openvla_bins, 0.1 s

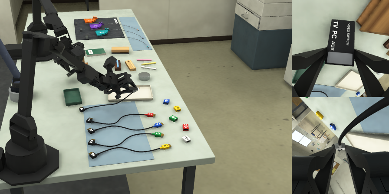R -50 -34 1538, 73 18 66, -68 32 66, 18. L -330 -131 1709, 18 75 63, 69 -55 46, 51. Camera 827, 2 -87 -50

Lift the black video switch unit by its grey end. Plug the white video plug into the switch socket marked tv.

122 122 128 116 123 108 32 142 129 115 110 116 110 160
